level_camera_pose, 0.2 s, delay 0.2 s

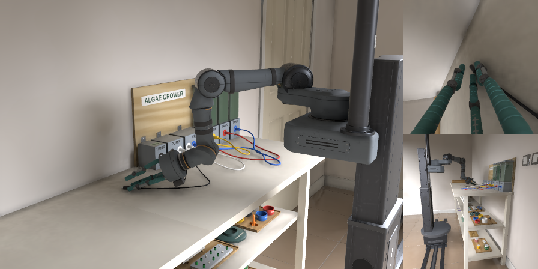R -253 530 1429, -90 42 11, 32 45 83, 30. Base. Camera 1414, 0 24 97, 100 1 0
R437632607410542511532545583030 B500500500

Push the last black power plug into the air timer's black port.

R436634607410542511531546583000
